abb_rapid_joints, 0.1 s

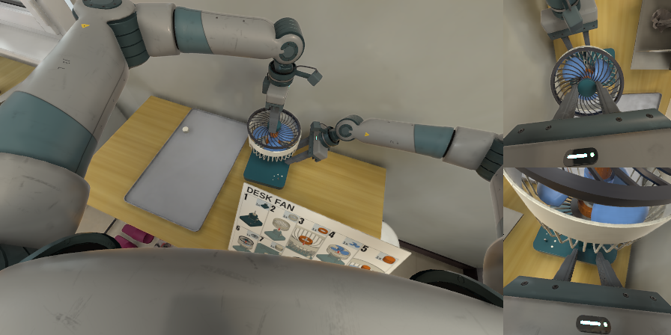R joints 66 43 -99 97 -87 37 140, 573 -105 825, 6 59 -80, 100 -10 0, 46. L joints 90 13 -97 95 90 -83 -18, 576 -25 1007, 0 0 -100, -98 18 0, 43. Torso joints 796. Base. Head 6 60. Camera 118 5 1504, 49 5 -87, 10 -99 0
T_ROB_R: MoveAbsJ [66.0,42.9,-98.7,97.0,-87.4,36.6,139.7], vmax, fine, tool0;
T_ROB_R: g_MoveTo 45.9;
T_ROB_L: MoveAbsJ [90.1,12.8,-97.0,94.6,89.5,-83.0,-18.5], vmax, fine, tool0;
T_ROB_L: g_MoveTo 43.4;
Set_torso [795.8];
Set_base [0.0,0.0,0.0];
Set_head [5.8,60.3];

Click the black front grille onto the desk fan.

T_ROB_R: MoveAbsJ [65.4,42.1,-99.2,96.1,-88.3,36.2,140.0], vmax, fine, tool0;
T_ROB_R: g_MoveTo 46.4;
T_ROB_L: MoveAbsJ [90.1,12.7,-98.1,94.2,89.6,-81.9,-18.7], vmax, fine, tool0;
T_ROB_L: g_MoveTo 33.5;
Set_torso [794.0];
